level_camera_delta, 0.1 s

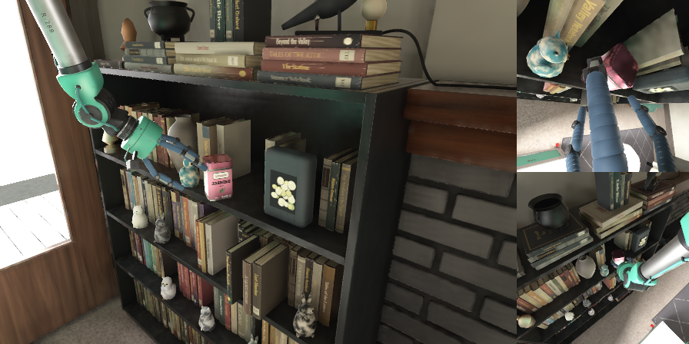R -181 328 867, 71 65 28, 60 -76 24, 106. Camera 715, 0 36 93, 100 -1 0

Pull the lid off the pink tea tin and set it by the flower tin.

R516516506500499500500
